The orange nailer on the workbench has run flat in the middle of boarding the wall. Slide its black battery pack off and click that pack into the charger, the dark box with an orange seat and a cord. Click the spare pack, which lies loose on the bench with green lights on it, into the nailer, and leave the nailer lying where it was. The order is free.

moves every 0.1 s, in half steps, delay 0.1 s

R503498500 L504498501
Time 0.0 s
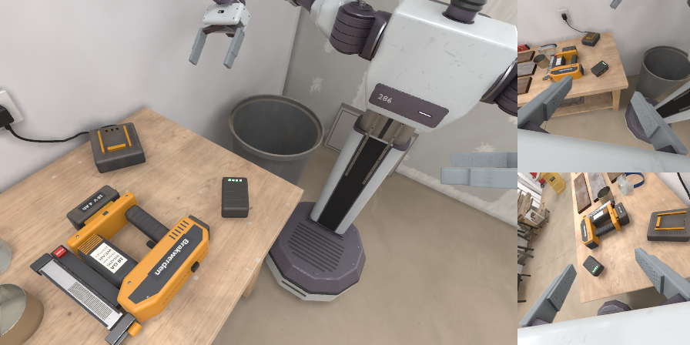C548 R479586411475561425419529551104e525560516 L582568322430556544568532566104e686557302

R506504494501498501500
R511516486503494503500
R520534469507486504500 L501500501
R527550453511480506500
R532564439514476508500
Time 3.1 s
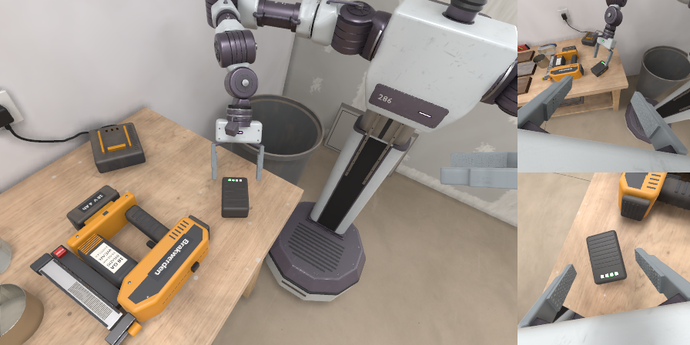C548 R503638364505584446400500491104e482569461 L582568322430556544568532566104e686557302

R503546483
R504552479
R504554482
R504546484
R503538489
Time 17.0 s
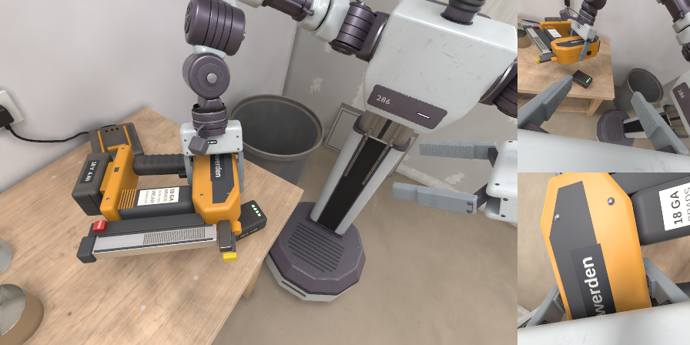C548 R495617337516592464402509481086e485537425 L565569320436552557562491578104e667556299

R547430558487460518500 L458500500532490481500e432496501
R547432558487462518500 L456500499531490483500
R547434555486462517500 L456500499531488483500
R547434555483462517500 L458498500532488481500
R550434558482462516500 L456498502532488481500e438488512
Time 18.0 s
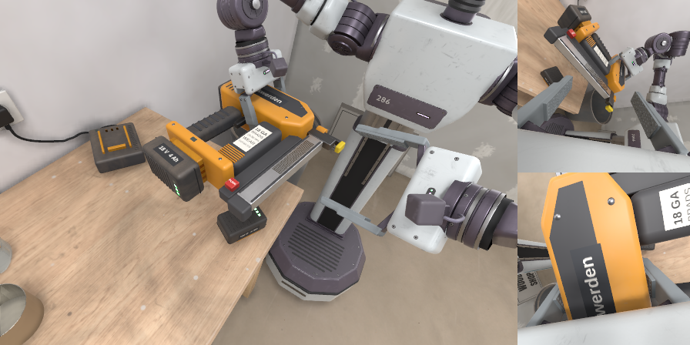C548 R521596372538590478437507422086e486534450 L539570318440536571532430563104e638554301

R549436556476460510500e507502547 L475498512532490481500
R547438558477462509500e507502547 L475500514532488481500
R546440556477464509500e509502545 L475498514532488481500e470518510
R544444549477468506500e509504542 L476498513531490483500
R534450534477474506500e506504537 L476496510531490483500
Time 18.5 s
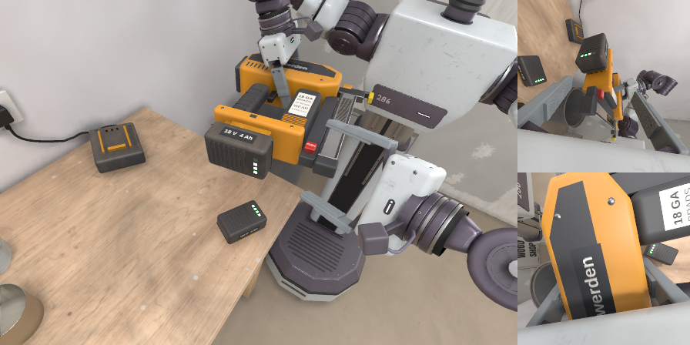C548 R533586389543590489468505405086e487532457 L530570320438525574512410541104e629558304

R523460520476482504500e504510532 L475498512532488481500
R510470504e502514530 L473498510530488481500
Re502516527 L475500509528490483500
R500476492480500503500 L484498507521494487500
L494498509514496491500
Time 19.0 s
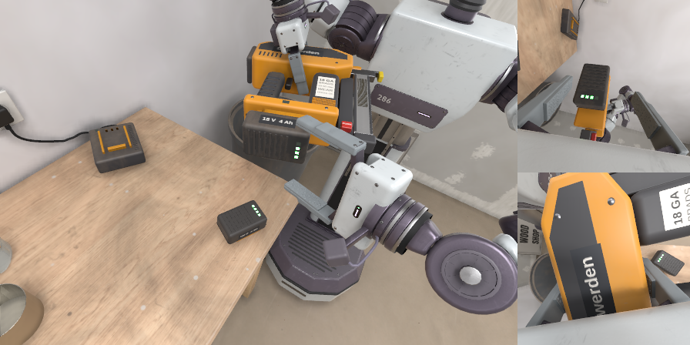C548 R538582395544590494481503402086e488531459 L522570322435515574494401515104e622563307

L503494506
L507496507
hold
R501480496473500504500
hold
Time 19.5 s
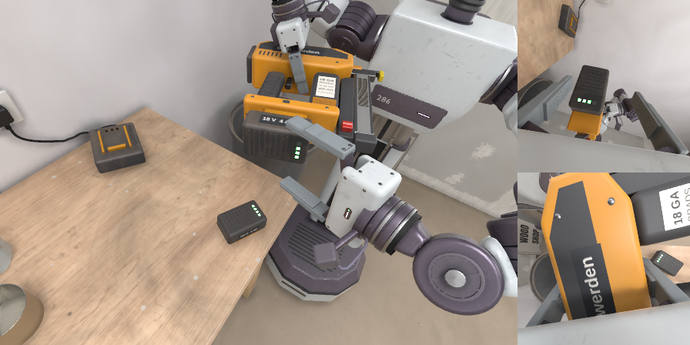C548 R538582395544590494481503402086e489530459 L520570322434513574489401508104e620564307

R501480496475500503500
hold
hold
hold
R504480496476500504500
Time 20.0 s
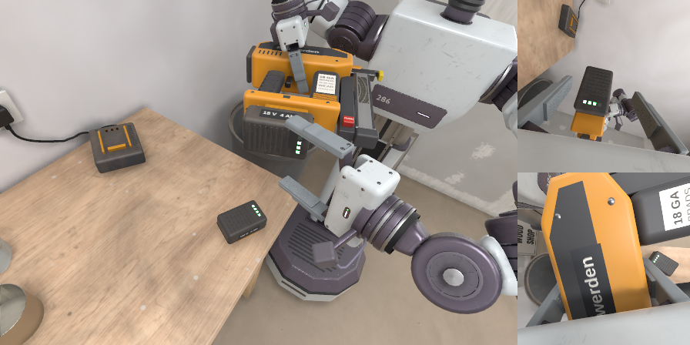C548 R538582395544589491481499402086e489532461 L520570322434513574489401508104e620564307

R503480497475500503500 L510496507
R501480499475500503500 L513494510
L514494511
hold
hold
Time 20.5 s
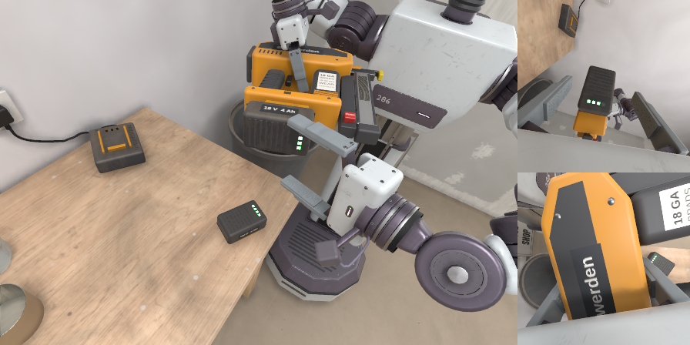C548 R538582395543589487481495402086e488534463 L521570323434513574489401508104e621565307

L510496504
L509496506
R503480497477500503500
L504498513501500501500
L503500520
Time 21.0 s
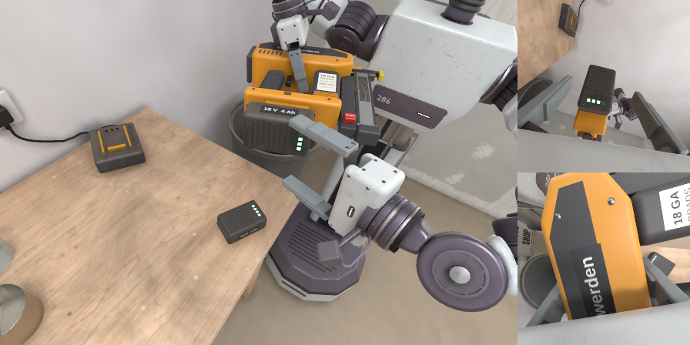C548 R538582395543589487481495402086e488534463 L521570323434513574489401508104e622566307

L500506531503500500500
L497508542
L493508552503500500500
L491506558
L489504557
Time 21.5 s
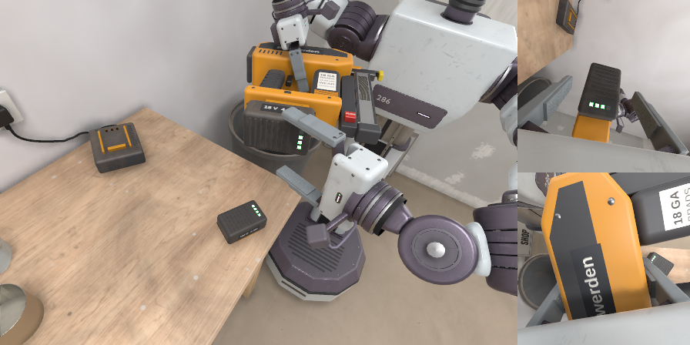C548 R538582395543589487481495402086e488534463 L519572330434512574489401506104e622575307

L490500552
L493500544
L497500537
L500498525
L503498517
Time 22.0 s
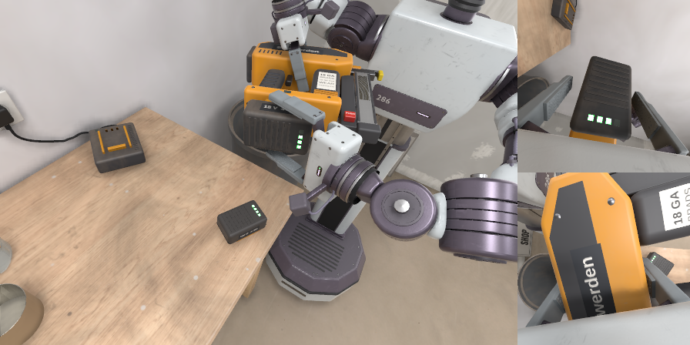C548 R538582395543589487481495402086e488534463 L515573342434512574489401506104e619583310

L504498510
hold
hold
L507496504500500500460
L507496504500500500460
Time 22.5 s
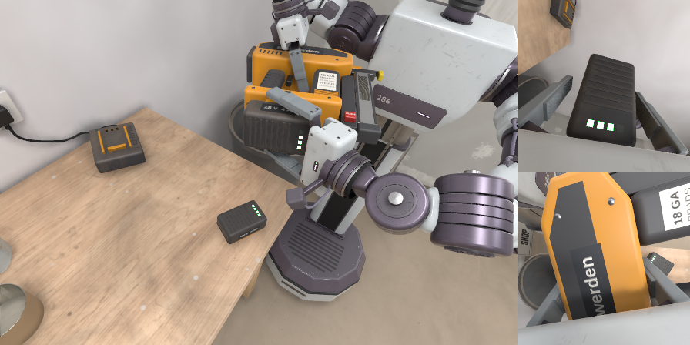C548 R538582395543589487481495402086e488534463 L514574344434512574489401506104e619584311

L507496504499500501460
L506496503499500501460
L507496501500500500460
L507496504500500500460
L507498504500500500460
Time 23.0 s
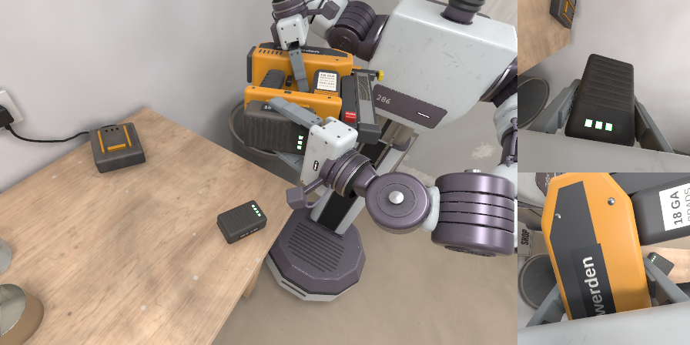C548 R538582395543589487481495402086e488534463 L514574344434512574489401506072e619584311

R501480496479500504500 L507498504500500500490
L507498504500500500490
L507498504500500500490
hold
hold
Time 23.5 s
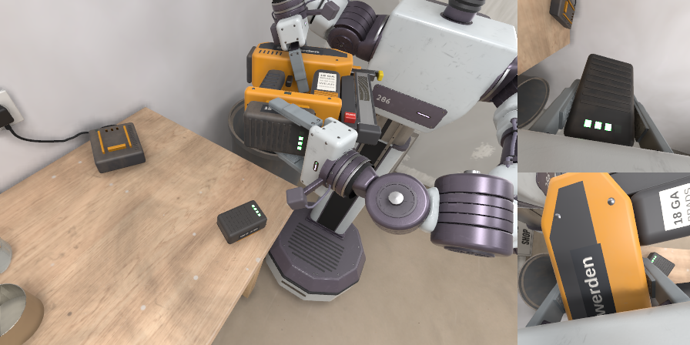C548 R538582395543589487481495402086e488534463 L514574344434511574489401506071e619584311

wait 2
L507496499
L504496493
L503496480
L501496470
L501496459
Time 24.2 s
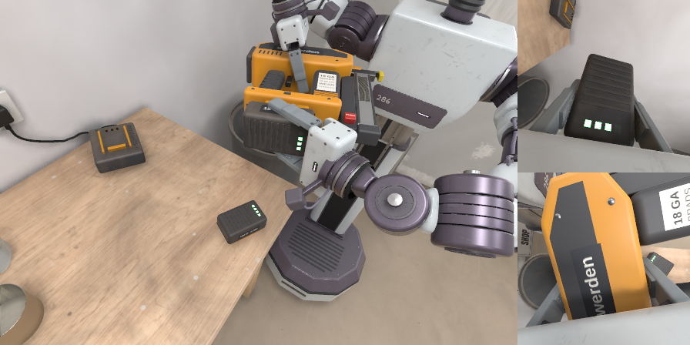C548 R538582394543589487480495402086e488534462 L514574344434511574490401506071e618583311

L503492458
L497488466
L497490466
L498492470
L500492477
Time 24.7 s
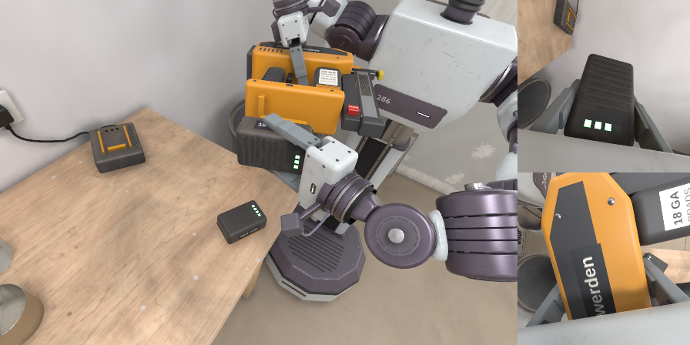C548 R537581395542589483481490402086e488535465 L512574333434512574489401506071e615572310

L504492490
hold
hold
hold
L511502503496502504500
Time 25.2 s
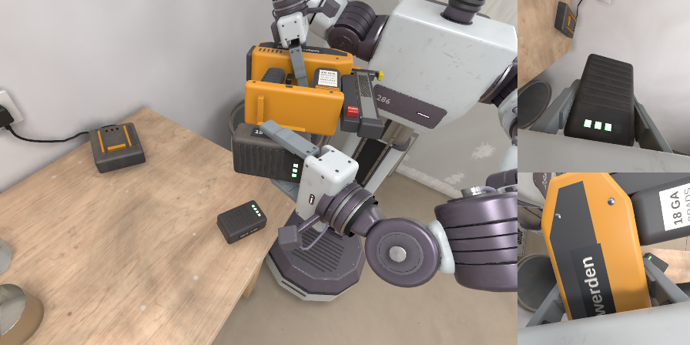C548 R537581394542589483481490402086e488535465 L511573329434512574489401506071e613567311

R504484499 L514514497490504507500
L518530493483506511500
L523542491476508513500
L524550493470508516500
L521554498469510517500
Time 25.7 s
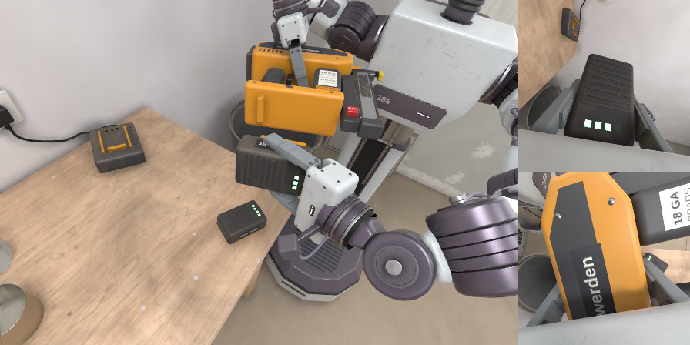C548 R537581394542589483481490402086e488535464 L513580327436516575496402518071e614565311

L516556518469510517500
L506556540469510517500
L499558558468510519500
L496556566468510519500
L495556571469510517500
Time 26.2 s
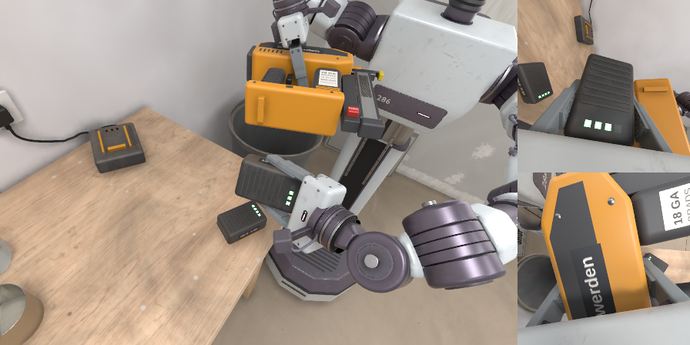C548 R537581394542589483481490402086e488535465 L514596332439529574514412545071e617571309

L493554569469510517500e489536511
L492556571469512517500
L491554569470512519500
R503484500489500500500 L492556568470510519500
L492554568468510519500
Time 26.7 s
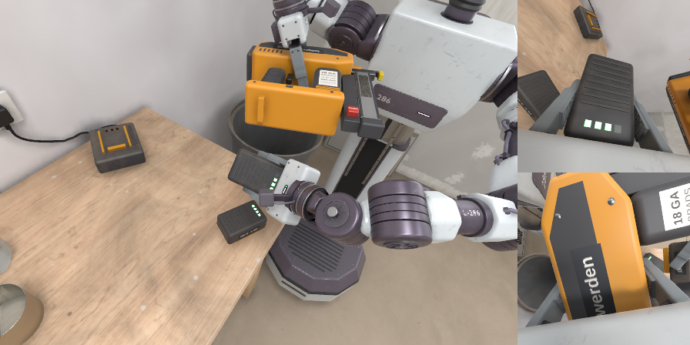C548 R537581394542589483481490402086e488535464 L510613350441541570532432566071e616581311

L493554567468510519500
L491554567469510517500
R506484500 L491556567469510517500
L491554567469510517500
L492554565469510517500
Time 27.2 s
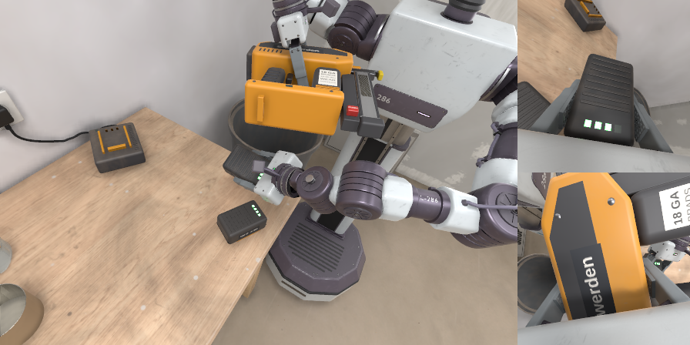C548 R537581394542589482481490402086e488535465 L506629367440551562547460578071e612588316

L491554567468512519500
L491554564469512517500
L491552558472510517500
L495550548477506514500
L499548535485504510500
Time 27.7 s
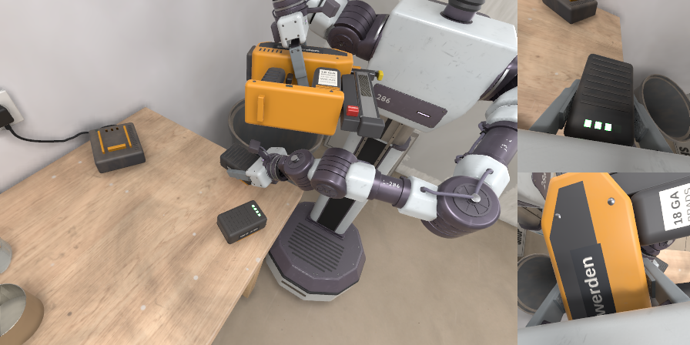C548 R537581394542589482481490402086e488535465 L502645384438558553559491580071e605594324

L502542518492502506500
L503534508496502501500
L504522501
L504508501
L506500500
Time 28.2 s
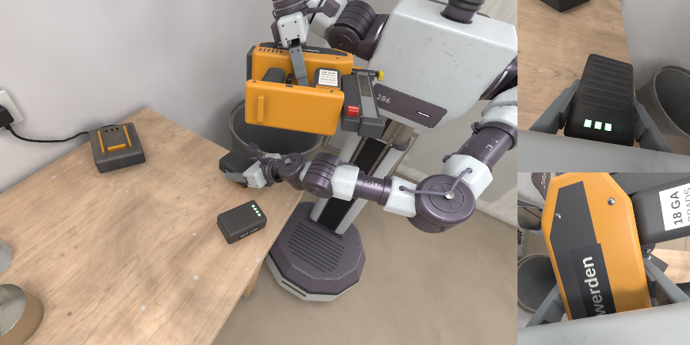C548 R537581394542589482481490402086e488535464 L501657389437560549561500579071e603599329

L507496501500500503532
hold
L506496500500500500500
hold
hold
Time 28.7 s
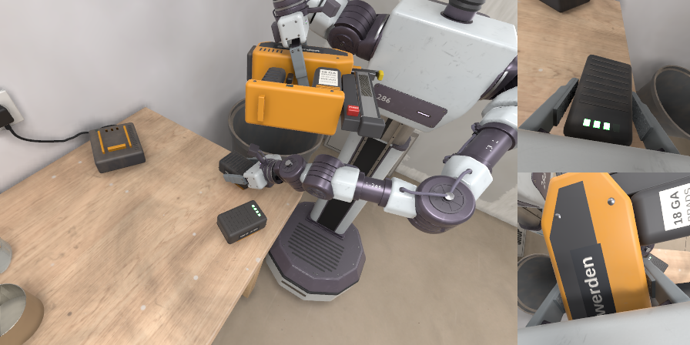C548 R538581395542589482481490402086e488535465 L501657389436559549561500579087e603600329

hold
L506498503
hold
hold
hold
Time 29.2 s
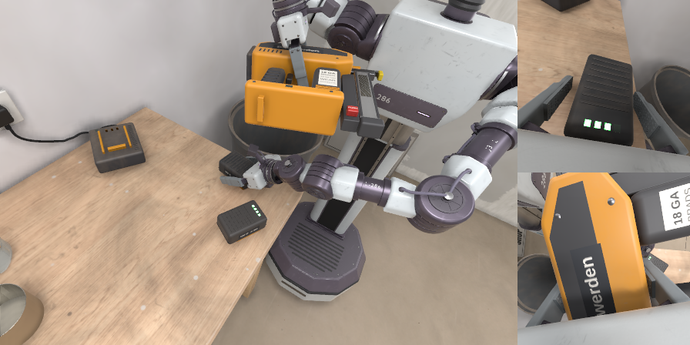C548 R538581394542589482481490402086e488535464 L501657389436559549561500579103e603600329

hold
hold
L501498499
L500496497
hold
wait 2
